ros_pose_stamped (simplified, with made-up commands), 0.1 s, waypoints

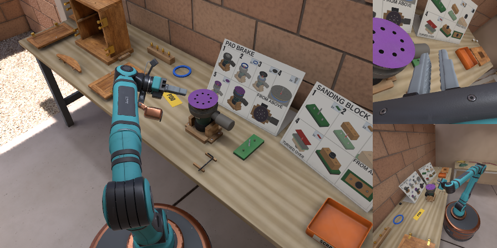R 406 56 286, 52 -81 -29, -38 -52 76, 13. Base. Camera -327 -559 1084, 54 45 -71, 60 -80 -5
pose: {position: {x: 0.4064, y: 0.0558, z: 0.2860}, orientation: {x: 0.801, y: -0.031, z: 0.341, w: 0.490}}
gripper: {position: 0.0133}
base: {forward: 0.0000, left: 0.0000, turn_left: 0.000}

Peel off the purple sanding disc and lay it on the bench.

pose: {position: {x: 0.4251, y: 0.0759, z: 0.2719}, orientation: {x: 0.710, y: 0.204, z: 0.325, w: 0.590}}
base: {forward: 0.0001, left: 0.0001, turn_left: 0.000}
